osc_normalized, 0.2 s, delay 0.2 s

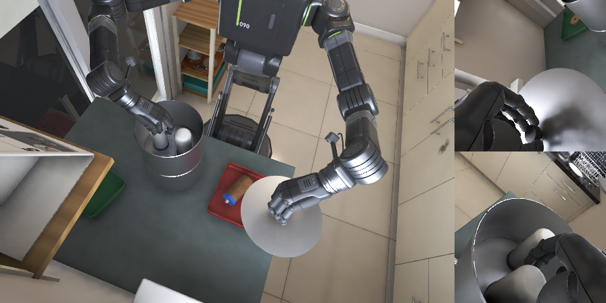R 506 -181 267, -1 0 -100, -9 100 0, 55, tips 15 12 125, 24 81 126, 6 82 126, -10 40 66, -21 39 59. L 662 252 363, 30 3 -95, -37 93 -9, 16, tips 14 -31 124, 21 -62 125, 4 -63 124, -12 -59 122, -28 -61 109. Base. Camera 925 129 1028, -48 -8 -87, -33 94 9

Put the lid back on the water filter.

[0.000, 0.002, 0.003, 0.000, 0.000, 0.000, -0.15, 0.000, 0.000, 0.000, 0.000, 0.000, 0.000, 0.000, 0.000, 0.000, 0.000, 0.000, 0.000, 0.000, 0.000, 0.000, -0.002, 0.002, 0.001, 0.000, 0.000, 0.000, 0.97, 0.000, 0.000, 0.000, 0.000, 0.000, 0.000, 0.000, 0.000, 0.000, 0.000, 0.000, 0.000, 0.000, 0.000, 0.000, 0.000, 0.000, 0.000]
